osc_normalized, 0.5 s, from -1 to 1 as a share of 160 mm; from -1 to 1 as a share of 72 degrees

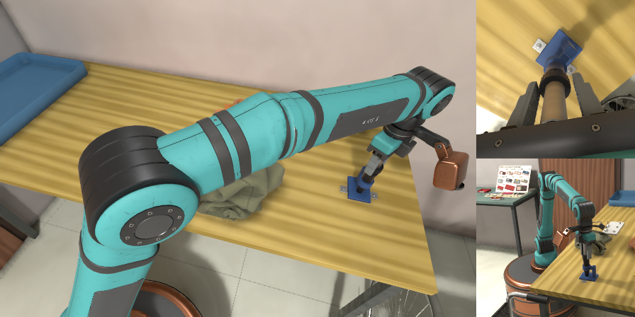R 510 -675 128, 0 0 -100, 68 -74 -1, 45. Base. Camera 39 -353 653, 66 6 -75, 10 -100 1

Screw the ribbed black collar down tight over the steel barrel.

[-0.002, -0.001, -0.001, -0.001, 0.002, 0.800, 0.18, 0.000, 0.000, 0.000]
